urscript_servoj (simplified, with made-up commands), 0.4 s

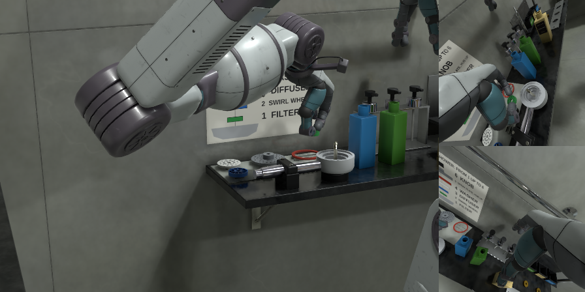R joints 28 56 -18 137 38 -88 46, 528 -279 272, 0 0 -100, 100 0 0, 119, tips 21 -14 152, 30 130 154, 6 130 155. L joints 45 38 -62 122 27 -68 21, 517 -4 100, 9 7 -99, -67 74 0, 11, tips 25 -36 133, 27 -77 136, 9 -56 78. Torso joints 540. Camera -813 755 532, 89 -36 -29, -38 -92 -2
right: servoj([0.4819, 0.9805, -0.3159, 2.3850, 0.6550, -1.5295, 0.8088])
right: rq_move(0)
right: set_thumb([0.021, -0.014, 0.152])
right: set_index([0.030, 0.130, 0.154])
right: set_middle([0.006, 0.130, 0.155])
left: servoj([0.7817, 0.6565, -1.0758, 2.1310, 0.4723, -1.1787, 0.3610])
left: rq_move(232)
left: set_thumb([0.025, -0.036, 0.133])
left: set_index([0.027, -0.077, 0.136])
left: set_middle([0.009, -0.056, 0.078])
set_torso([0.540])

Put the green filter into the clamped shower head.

right: servoj([0.4833, 0.9794, -0.3172, 2.3852, 0.6541, -1.5307, 0.8091])
left: servoj([0.7509, 0.5632, -1.0845, 2.1662, 0.3299, -1.3294, 0.4990])
left: rq_move(255)
left: set_thumb([0.024, -0.039, 0.131])
left: set_index([0.028, -0.072, 0.134])
